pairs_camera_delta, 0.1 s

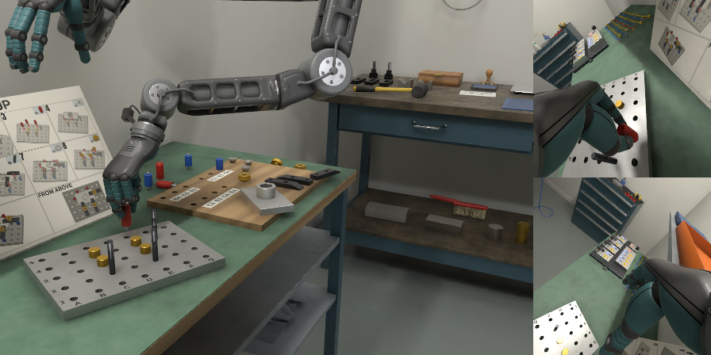R -318 -181 836, -1 95 32, -38 29 -88, 96, tips 15 -12 123, 21 106 124, 4 106 125, -13 107 122. L -271 61 1045, 0 95 33, 45 -29 84, 7, tips 15 -30 124, 16 -60 126, 7 -44 63, -10 -42 56. Base. Camera 471, 1 -95 -32

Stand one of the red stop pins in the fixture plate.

R: position x=+0 y=+0 z=+0 rotation rx=+0.0 ry=+0.0 rz=+0.0 | L: position x=+0 y=+10 z=-2 rotation rx=-0.1 ry=-0.1 rz=+0.1 grip=-7 thumb thumb_x=+1 thumb_y=-14 thumb_z=-4 index index_x=+2 index_y=+14 index_z=-5 middle middle_x=+0 middle_y=+0 middle_z=+0 ring ring_x=+0 ring_y=+0 ring_z=+0
